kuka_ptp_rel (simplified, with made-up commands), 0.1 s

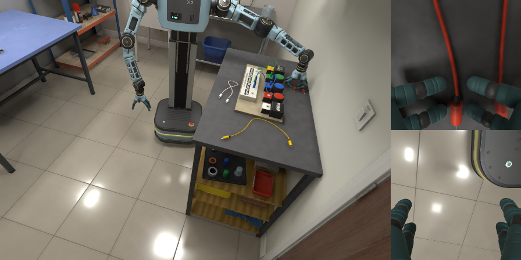R joints 19 30 -102 47 -137 19 149, 203 -292 448, 0 0 -100, 0 100 0, 112, tips 19 -66 131, 19 66 131, -19 66 131, -19 -66 131. L joints 46 73 -59 25 93 -70 -161, 320 756 842, 3 8 -100, 33 94 9, 21, tips 19 19 109, 19 -18 107, -19 -18 107, -19 19 109. Torso joints 714. Base. Camera 1528 88 1612, -70 4 -72, -4 99 9

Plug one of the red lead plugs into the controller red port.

L: GRIP(13.0)
